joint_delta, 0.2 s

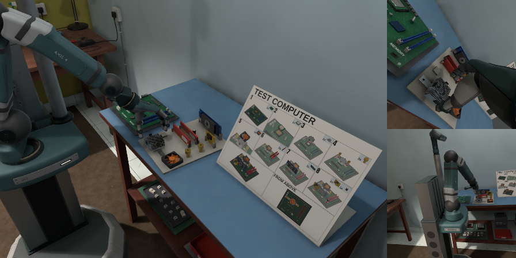R joints -66 3 134 4 -23, 238 408 76, 25 -2 -97, 10 100 0, 78, tips 15 0 125, 21 94 126, 4 93 125. Torso joints 491. Base. Camera 1029 -18 735, -64 50 -59, 61 79 0

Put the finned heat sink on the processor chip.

R510500498505491501t500499500i500500500m500501500 B500500500
